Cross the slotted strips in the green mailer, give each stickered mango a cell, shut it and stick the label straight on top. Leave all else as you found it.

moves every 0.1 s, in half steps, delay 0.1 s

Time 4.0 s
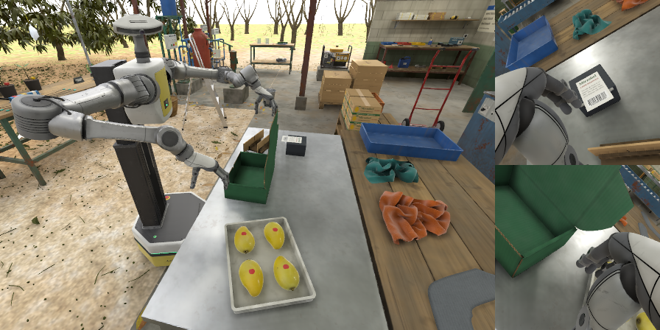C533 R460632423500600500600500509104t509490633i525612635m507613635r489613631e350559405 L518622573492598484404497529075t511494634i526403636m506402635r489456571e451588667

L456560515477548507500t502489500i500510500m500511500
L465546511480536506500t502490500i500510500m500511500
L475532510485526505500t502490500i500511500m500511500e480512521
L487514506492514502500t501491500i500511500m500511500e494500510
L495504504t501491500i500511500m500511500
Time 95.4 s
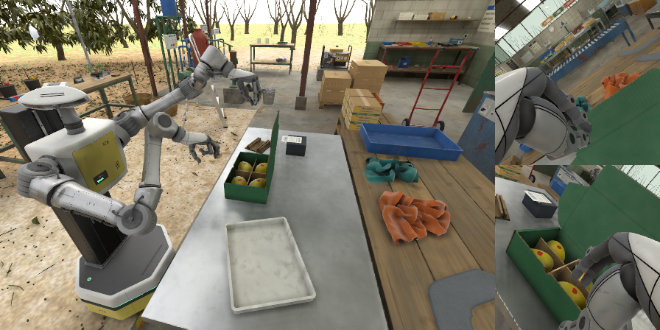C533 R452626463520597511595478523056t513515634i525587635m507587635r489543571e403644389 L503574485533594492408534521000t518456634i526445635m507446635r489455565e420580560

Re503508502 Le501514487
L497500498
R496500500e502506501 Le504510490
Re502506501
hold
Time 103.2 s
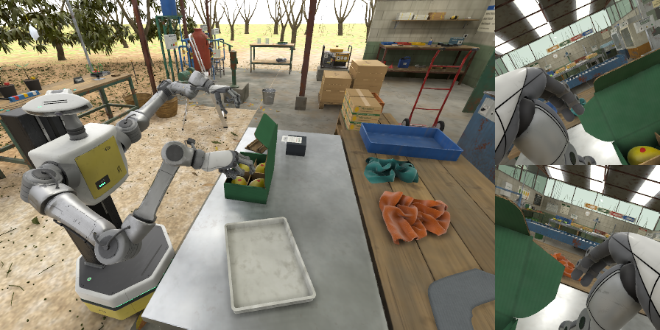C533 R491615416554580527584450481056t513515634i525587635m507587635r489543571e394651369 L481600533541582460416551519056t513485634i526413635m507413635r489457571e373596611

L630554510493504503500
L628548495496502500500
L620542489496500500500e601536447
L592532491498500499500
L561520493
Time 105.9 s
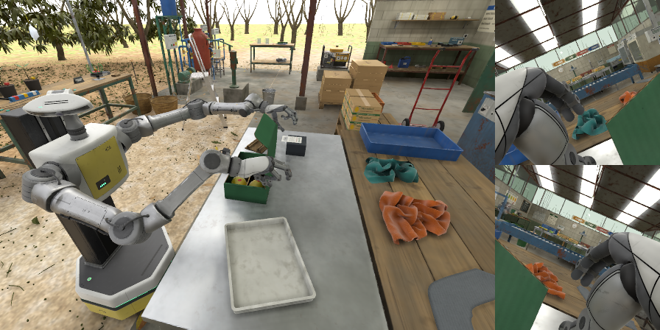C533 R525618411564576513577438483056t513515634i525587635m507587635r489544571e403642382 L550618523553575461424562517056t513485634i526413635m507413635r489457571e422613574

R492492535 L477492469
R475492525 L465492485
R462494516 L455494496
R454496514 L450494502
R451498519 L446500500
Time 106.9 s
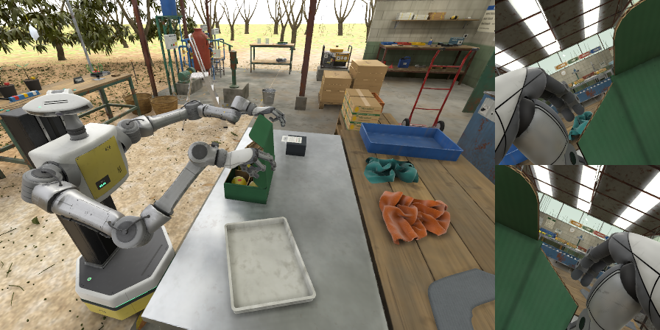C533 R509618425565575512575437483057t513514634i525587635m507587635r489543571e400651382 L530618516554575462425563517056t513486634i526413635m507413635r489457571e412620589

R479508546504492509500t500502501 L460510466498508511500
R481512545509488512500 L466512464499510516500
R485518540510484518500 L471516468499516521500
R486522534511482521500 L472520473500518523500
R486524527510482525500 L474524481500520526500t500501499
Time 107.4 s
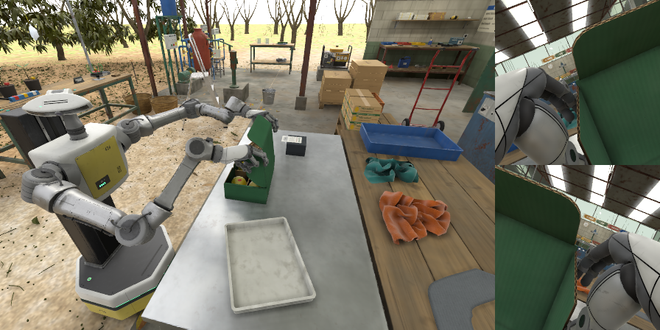C533 R504622437555581522584446488055t513516635i525587635m507587635r489543571e401651385 L520622508540580456419554525054t513484635i526413635m507413635r489457571e411614590

R484526523510480525500 L475526484503520525500t500502499
R480530521506482520500t500499499 L472528485505520522500
R476534520503482514500 L466532486505518515500t499503500
R471540517500486507500t500497499 L463538491503514507500e493502507
R470542514501488503500i501498500 L466542498501510503500t500502500
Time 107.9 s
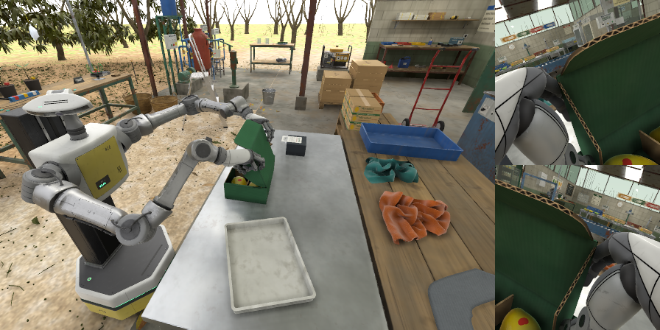C533 R499630443536587535593462500055t513516634i525588635m507587635r489543571e401653384 L513630505518587454417538540056t513485634i526412635m507413635r489457571e410611590

R477538507500492500500 L476538501500508500500i500502500
R486534500500494500500i501497500m500499500 L486534503502506501500
R493526496t500502500i500498500 L495524504t500498500i500501500m500501500
R497518493t501508500i499497500m500497500r500500499 L498518503t501491500i499504500m500504499r500500499
R498510492t501510500i499496500m500496500r500500497 L500510504499500502500t501490500r500500497
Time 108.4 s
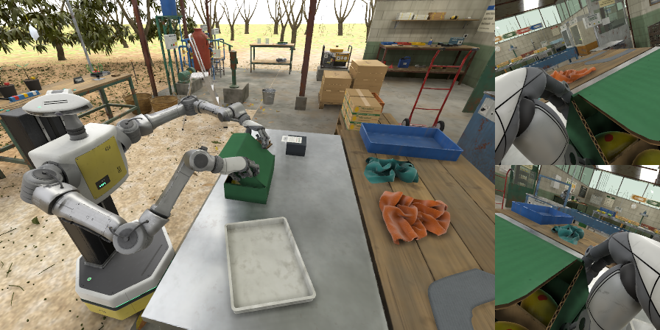C533 R494639445534587536592462506059t512513634i527588635m507588635r489543571e398659382 L509639506515587453419538545060t512488634i526412635m507412635r489457571e408613592

R498506492t501509500 Lt501491500
Rt500507500i499496500m500496500r500500497 Lt500494500r500500497
Rt500506499m499495499r500500497 Lt500494499i500504500m499505500r500499498
R499500497t500505499i499496500r500500497 Lt500494499r500499497
Rt500503500i500497500m499496500r500501497 Lt500495499
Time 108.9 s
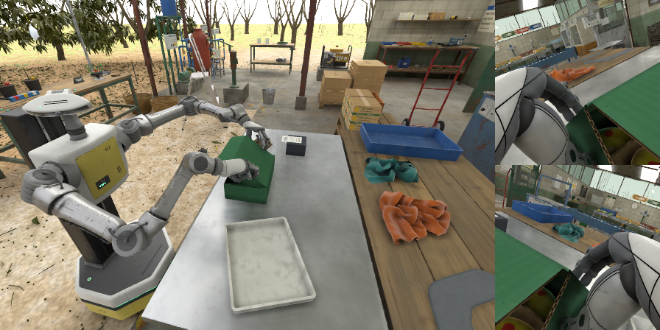C533 R494640444534587536592462506050t514520634i526586635m507586635r489544566e397660382 L509640506515587453419538545050t513481634i526414636m507414635r489456567e408614592

Rt500501500i500498500m500497500 Lt500498500i500502500r500499497
Rt499500500i500499500m500498500r500501500 L499496502t499500500m500502500r500500499
Rt500499500m500499500r500500502 L504478509i500501500
Ri499500500 L507458516502498501500t500501500r500501502
Rr500499503 L491440518508494503500t499502500i500499500m500499500r500501503
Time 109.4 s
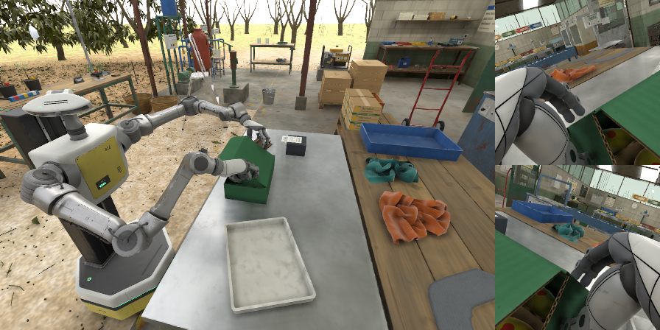C533 R495640444533587536592462506051t513518634i526585636m507586635r489544566e397660382 L510636508514587453419537545049t513481634i526416636m507416635r489456565e408612592

Rt500499500 L468436518515488507500t499504500i500498500m500497500r500501506
L439426519522482509500
Rr500500501 L419420516529478511500
Rr500500501 L410416505532474513500
L410422486534474514500
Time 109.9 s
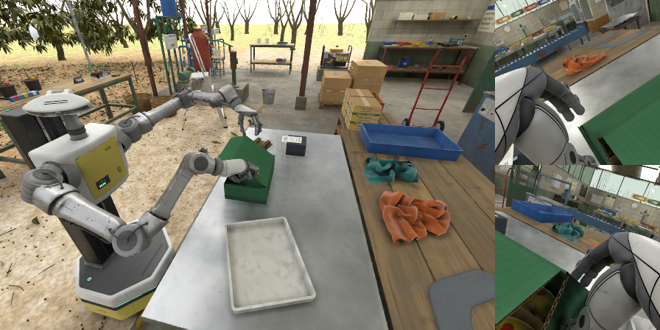C533 R494640444533587536592462506052t513518634i525586636m507586636r489544569e397660382 L494618513513596474409522536055t513485634i526414636m507413635r489457571e402599595

Rr500500501 L428448446532476513500e529448450
L448476406529478511500
Ri501500500r500500501 L474502387521484508500
L490518390515490507500
L499520415508496505500
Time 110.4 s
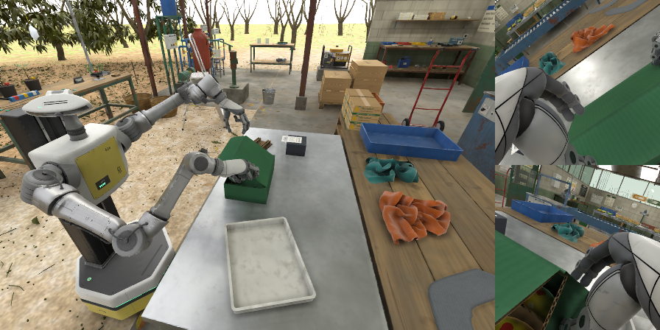C533 R495640443533587536592462505052t513518634i526586636m507586636r489544570e397660382 L483614494507600497403508523055t513485634i526414636m507413635r489457571e413591577

L499514441505498503500
L497506470
hold
hold
hold
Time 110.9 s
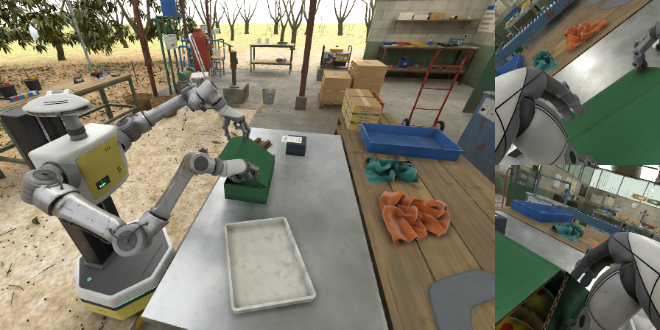C533 R495640443533587536592462505052t513518634i526586636m507586635r489544570e397660382 L483616486506600499403506522055t513485634i526414636m507413635r489457571e418590571

hold
L498498499
hold
hold
L498498499
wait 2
L493522503500500493500
L490544505498500485500e493522526
L491546506493500470500
Rm500499500 L492532502490500456500
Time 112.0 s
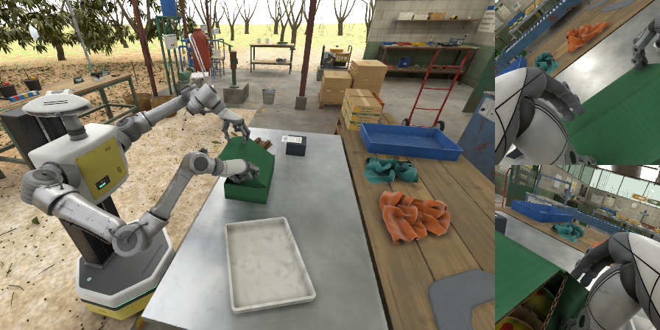C533 R495640443533587536592462505052t513518634i526586636m507586636r489544570e397660382 L483622487513599498403513522055t513485634i526414636m507413635r489457571e416594576

L493526500488500450500
L498528499489502453500
L505528496492502464500
L510526495494500475500
L516524493
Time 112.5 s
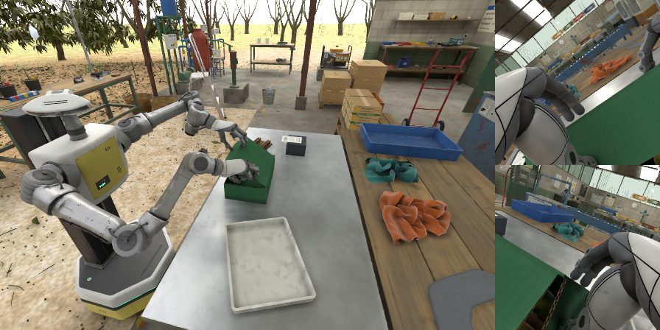C533 R494640444533587536592462505053t513517634i526586636m507586636r489544570e397660382 L484628486549587489416550520056t513486634i526414636m507413635r489457571e415607583

L523522493499500497500
Rt500499500m500501500 L526518493500500507500
L526516493503500514500t500498500
Rt500498500r500500501 L519518495503500514500
Ri500501500 L511524497503500511500
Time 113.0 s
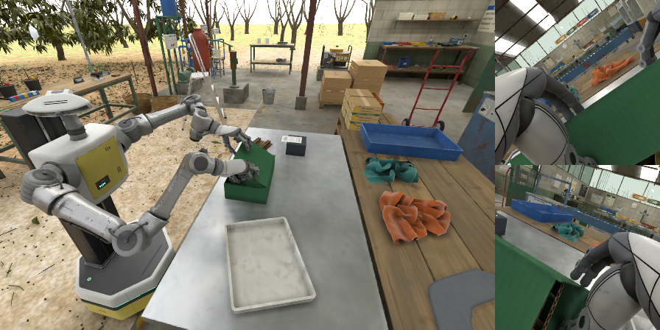C533 R494640444533587536592462505054t513516634i526586636m507586636r489544570e397660382 L490633485545588490414547520057t512487634i526414636m507413635r489457571e417608580

Rr500500501 L503526499t501496501e505506496
R498494496 L498526499500500500500r500500501e504512498
R501476484 L494524501498500492500e501520503
R496456469503500499500 L489524503497500489500t500498500i500497500m500497500r500500502
R475444454507502497500 L487518506t500499500i500495500m500496500
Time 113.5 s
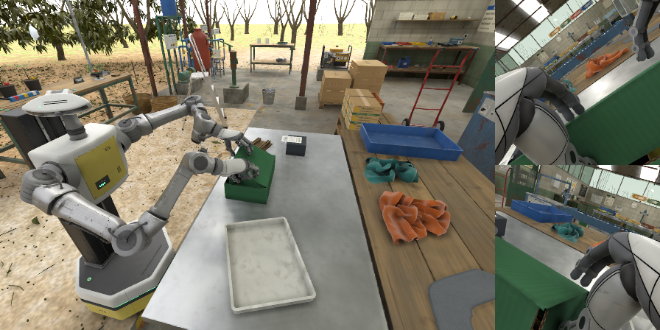C533 R495637442533587536592462505056t513515634i526587636m507586636r489544571e398657380 L489638485545589490414546520059t512488635i526413636m507413635r489457571e417611581

R450440441512502496500e481496448 L485516509501498503500m500496500
R428440430517504496500 L480512509505498515500t500502499i499494499m500494500
R419440426519504495500 L477510507507500526500t500502499i499497499m500497500
R429450440515504495500 L477512507506500528500t499505500i499497500m499497500r500500499
R448466458511502497500 L480516506505500526500t499504500m499501500
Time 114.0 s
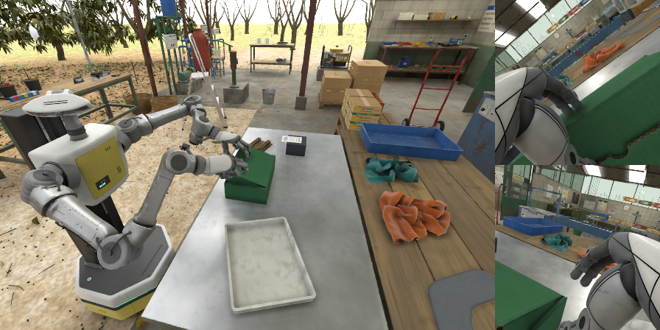C533 R480622426539580546591458497056t513515634i526587636m507586636r489544571e391659367 L485642487536593492409537521071t512489634i525403635m507401635r489457572e416608582

R473482479 L486522503505500522500i500501500m499503500
L492522502506500518500i500503500m500505500
R498498499 L496522500503500514500i500503500m500506500
L496516500503500511500m500507500
L496510500502500508500m500507500
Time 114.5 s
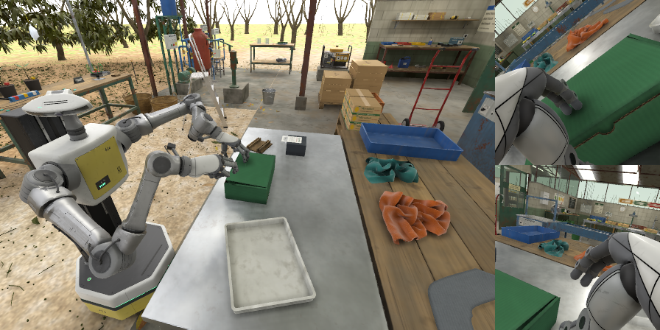C533 R475619422539578548590458495056t513515634i526587636m507586636r489544571e389660364 L482648488521598495405521522074t511493634i525404635m507401635r489457571e417607581

L498506499501500506500i500501500m500507500
Lm500506500
hold
hold
hold
L497478501
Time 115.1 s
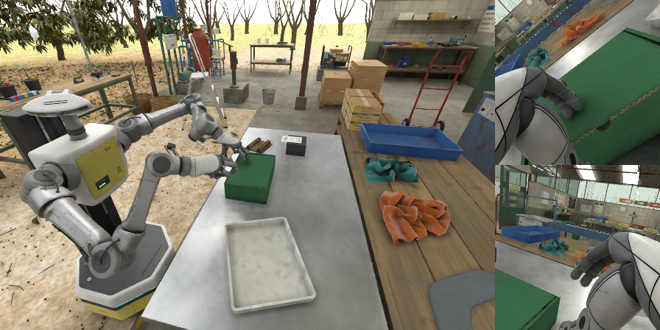C533 R475619422539578548591458495056t513515634i526587636m507586636r489544571e389659364 L482649488518598496404518522071t511493634i525405635m507405635r489457571e417607580

L498458503t500499500i500503500e497472493
L508450517t501495500i500506500m500503500
L521458534t501492500i500509500m500505500
L540474558t502489500i500511500m500508500
L553490578498500499500t502489500i500511500m500510500
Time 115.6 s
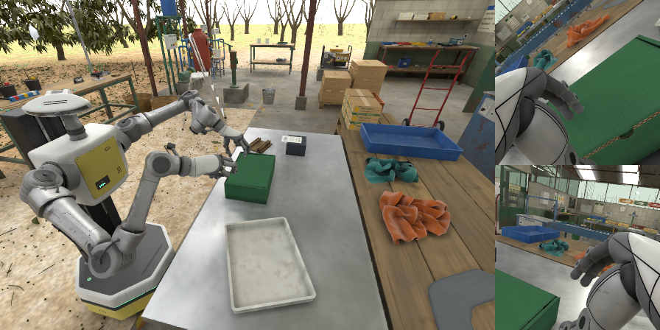C533 R475619422539578548590458495056t513515634i526587636m507586636r489544571e389659364 L486640495517598496404517522056t513486634i525414635m506413635r489457571e413602583

L566498595498500496500t502490500i500511500m500511500
L573500606496500495500t502490500i500504500m500506500
L575498610494500491500t500498500i500504500m500505500e473510533
L575500610491502488500t500498500i500503500m500503500e470510533
L574500612487504483500t500501500i501500500m501500500e470516533
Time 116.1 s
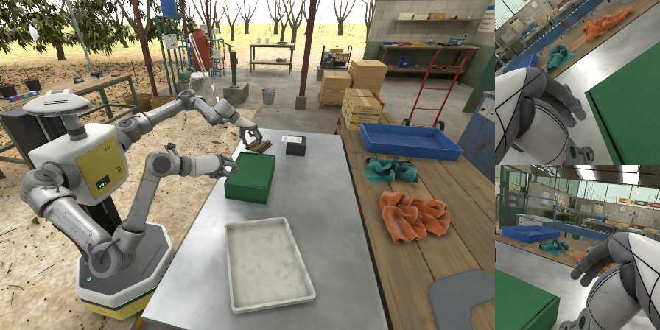C533 R475619422539578548590458495056t513515634i526587636m507586636r489544571e389659364 L506640521522597491405523522035t514475634i525425635m506425635r489457571e405604593

L573500614483506478500t500494499i500502500m500502499r500500499e475522529
L573502614479506473500t500499500i500501500m500501500r500500501e476528527
L572502611475506468500i499500500m500501500r500500501e486530519
L564502601476506471500t500492498i499504499m500504499r500500499
L557502590477506472500t500500501i500501500m500501500r500500499
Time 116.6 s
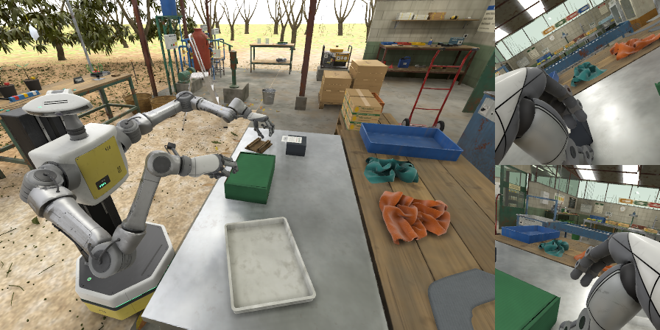C533 R475619422539578548591458495056t513515634i526587636m507586636r489544571e389659364 L525641550541587472414547521030t515472634i525426635m507426635r489457572e400609599

L546500571481504477500t500496500i500502500m500502500e516532493
L536498553487502483500t499504501i501498501m500498501r500500501
L519500530495502490500t500502500
L505498510
hold
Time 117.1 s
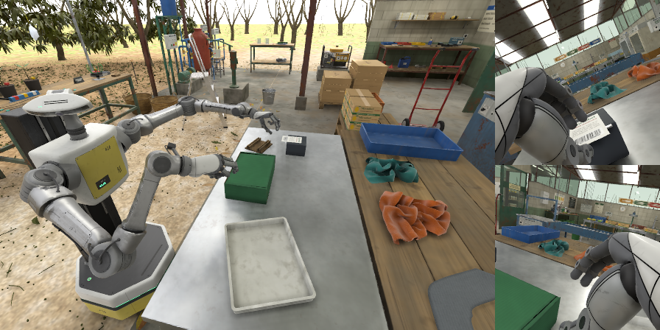C533 R475619422539578548591458495056t513515634i526587636m507586636r489544571e389659364 L534641562551577462422560518030t515472634i526426636m507426635r489457571e402616599

L496496495500500500500
hold
hold
hold
L497496498
L501500498
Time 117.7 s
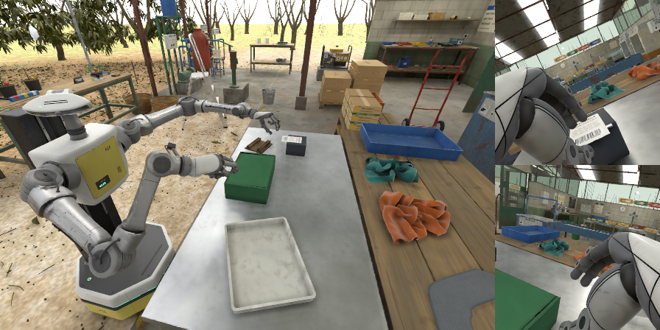C533 R475619422539578548591458495056t513515634i526587636m507586636r489544571e389659364 L534641561551577462422560518030t515473634i526426636m507426635r489457571e402616599

L513516494
L528532489
L540544485
L546542486
L544528485
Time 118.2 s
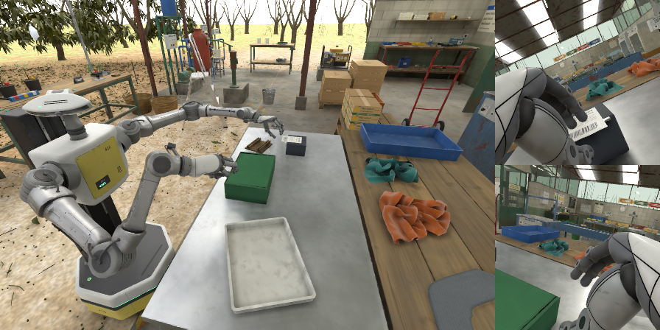C533 R476619422539578548591458495056t513515634i526587636m507586636r489544571e389659364 L542649559550577462422560518030t515473634i526426636m507426635r489457571e410625591

L540514489
L534500491
L526498493
L511496493
hold
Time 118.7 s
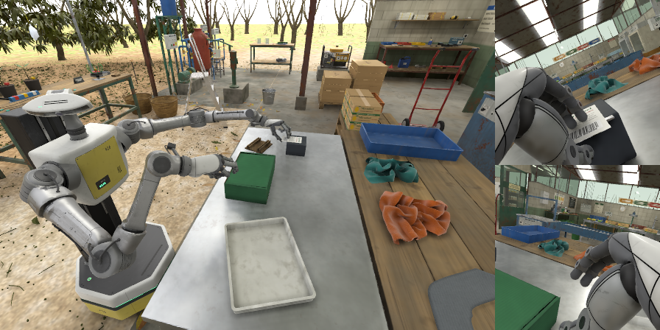C533 R475619422539578548591458495056t513515634i526587636m507586636r489544571e389659364 L551652557550577462422560518030t515473634i526426636m507426635r489457571e418629581

hold
L497496498t500498500i500503500m500502500
Lt501495500i500506500m500505500
hold
L497496498t501496500i500506500m500502500
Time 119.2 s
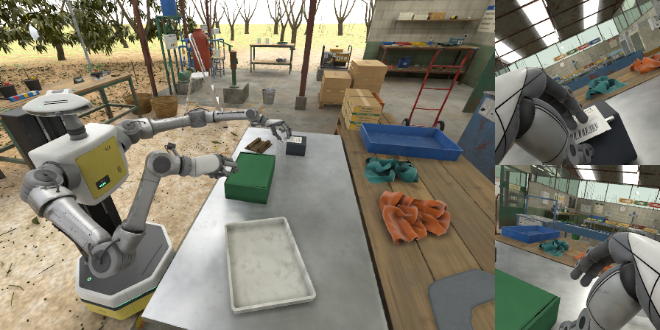C533 R475619422539578548591458495056t513515634i526587636m507586636r489544571e389659364 L551651557551577462422560518023t515469634i526431636m507429636r489457571e419629581

Lt501497501i500506500m500499500
Li500506500
Lt501496500i500506500
Lt501494500i500506500
Lt501494500i500501500
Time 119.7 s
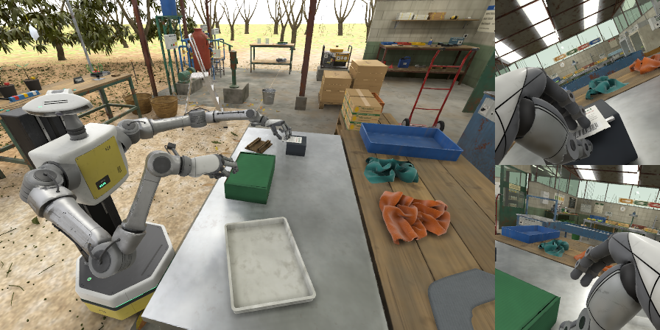C533 R475619422539578548591458495056t513515634i526587636m507586636r489544571e389659364 L551651557551577462422560518016t516465635i526438636m507428636r489457571e419629581

Lt501494500i499501499
Lt501495498i499506498m500502499
Lt501491497i498509498m500505499r500500498
Lt501491497r500500497
Lt500495498m500502499r500500497
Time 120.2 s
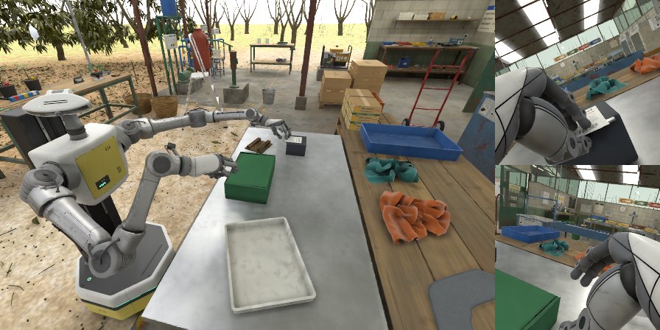C533 R475619422539578548590458495056t513515634i526587636m507586636r489544571e389659364 L551651557551577462422560518008t517460634i526439636m507432635r489457570e418629581

L498500496t499497499r500500497
L498498496t499498499r500499497
L497496498t499498499i499507497
L497494498t499497499r500499498
L497494498t499496499m500501500
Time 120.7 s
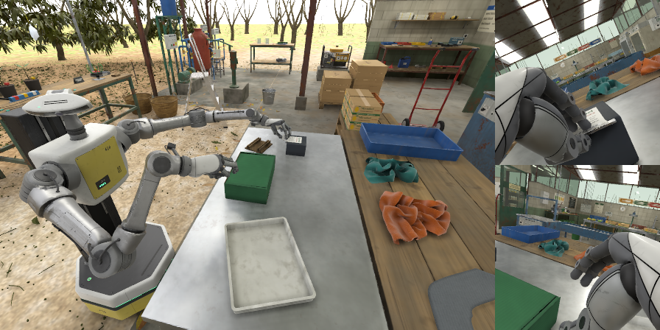C533 R475619422539578548591458495056t513515634i526587636m507586636r489544571e389659364 L551650557551577462422560518007t517460633i526441636m507432634r489456566e419629581

L495494497t499495499i499506498m500502500r500499498
Lt499494499i498506498r500499498
Lt499494498i498507497m500502499r500499498
Lt498493498i498509497m500503499r500499498
L499492497t498493497i498510496r500499498
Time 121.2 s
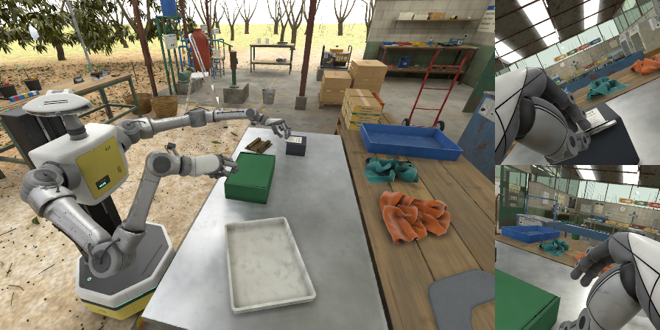C533 R475619422539578548591458495056t513515634i526587636m507586636r489544571e389659364 L551650557551577462422560518003t518456633i526441636m507435633r489454563e419628581

L506474494t498493498i498510497r500499498
L513454494t498493498
L514436492t497494498r500500499
L514424492t497493498m500501500
L515410495t497495498
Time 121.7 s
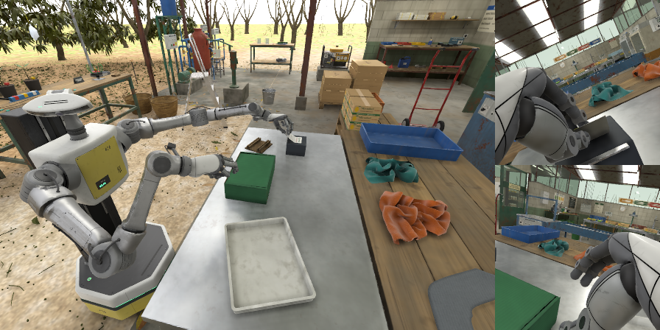C533 R475619422539578548591458495056t513515634i526587636m507586636r489544571e389659364 L555639556551577462422560518000t518455633i525445635m507436633r489453561e423623573

L510398495t496498500i499504499m500499501r500500499
L500408488t496498499
L490424486501498498500t496496499m499500500
L477452488t496498499i500502499m500499500
L465484485t497499499i500501499r500500501
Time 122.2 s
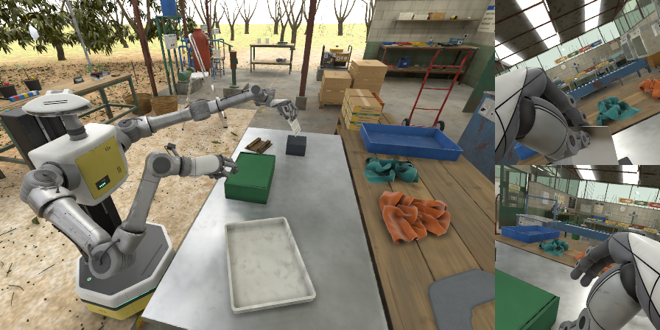C533 R475619422539578548591458495056t513515634i526587636m507586636r489544571e389659364 L556618554551577463422560518000t518456633i525445635m506435634r489453560e426611566

L457504478t496498499i499502499e460516583
L456502475t496496499i499503499m500501500
L438496464t496495499
L411498450t496493497i499504498m500502499
L395504430499502502500t496492497i499505498m500503499r500500499
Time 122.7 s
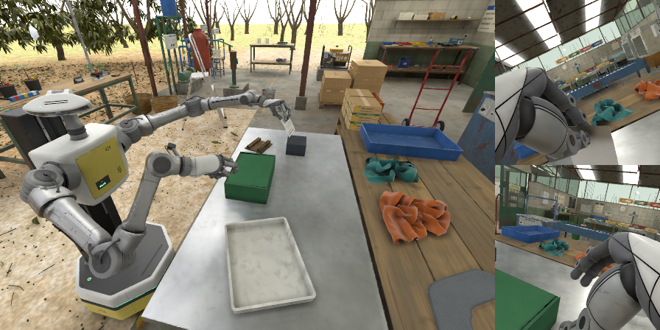C533 R476619422539578548591458495056t513515634i526587636m507586636r489544571e389659364 L542619547552577463422561517000t518456633i526445635m507435634r489453561e411611589

L391506406t496493497
L398508387t496492497i498506498
L409506378t495492497
L417504376t495492497i498506498
L417504376t495492497
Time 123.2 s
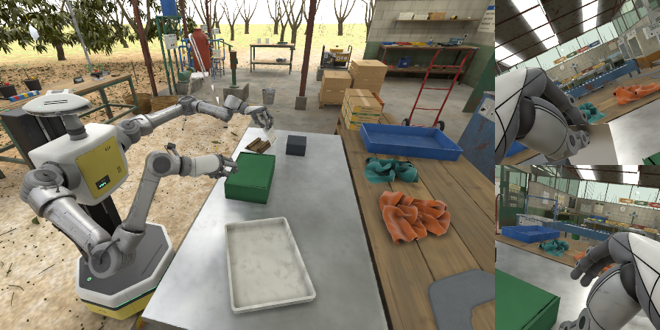C533 R475619422539578548591458495056t513515634i526587636m507586636r489544571e389659364 L517621519551577463422560518000t518455633i525445635m507437633r489453560e404616597

L417502376t495492497
L417502376t495492497m500502499
L421502378t495492497e544522456
L425502385500502500500t495492497e545516450
L437502404t495492497e541514453
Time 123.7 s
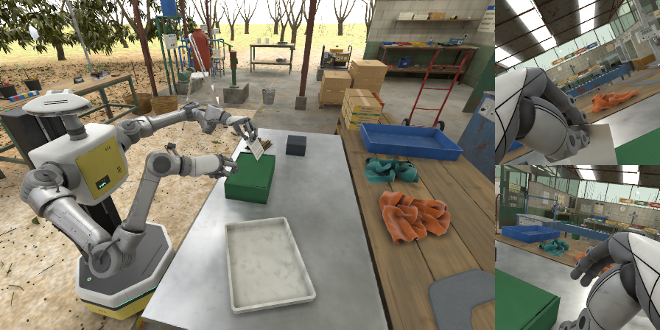C533 R475619422539578548591458495056t513515634i526587636m507586636r489544571e389659364 L496622488551577462422560518000t518456633i525445635m507437633r489453560e412623589

L453500428t495492497e534510460
L470500458t495492497
L486498482t495492497i499506498
Lt495492497
Lt495492497
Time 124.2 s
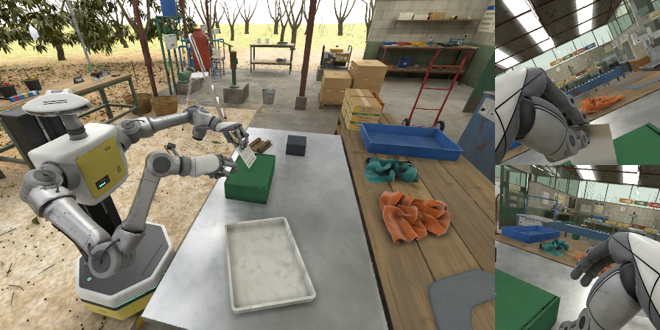C533 R475619422539578548591458495056t513515634i526587636m507586636r489544571e389659364 L490623478551577462422560518000t518456633i526446635m507437633r489453560e417624583

Lt495492497
L506498499496496500500t495486495i497508497m499505498
L517504496489488503500t495484494i497509496m499506497
L532512494481478505500t495484493
L545516492472470506500t495484494i497511496m500505498
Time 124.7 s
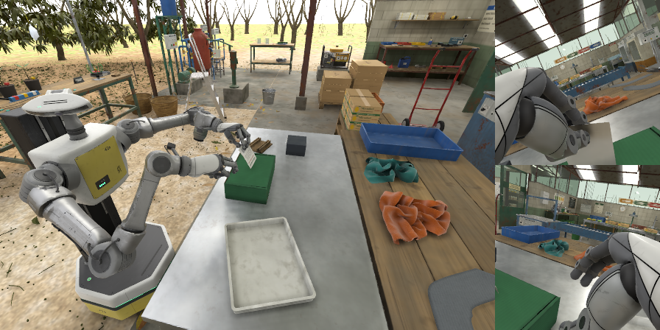C533 R475619422539578548590458495056t513515634i526587636m507586636r489544571e389659364 L493624477553575460420560507000t518455633i526445636m506439632r489453560e419628580

L547518492472468506500t494484494
L538516493478472505500t494485494
L520516494487482502500t494484493
L506522499493492500500t494483493i497512495m500505498e504518490
L490526501t494483493
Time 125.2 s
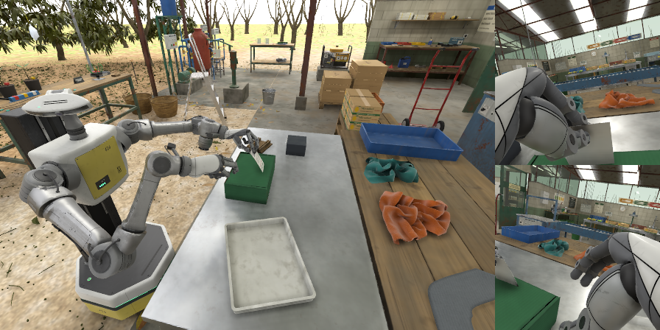C533 R475619422539578548591458495056t513515634i526587636m507586636r489544571e389659364 L502629476557571459419555482000t518455633i526445636m507439633r489453560e424637571

L477530507502500501500t493483493i497511495
L471534505502500504500t493482492i497509496
L471540505504500509500t493482493
L476540504503500514500t496491497i498505498m500502499
L482542503504500517500t500501500i500501500m500500501
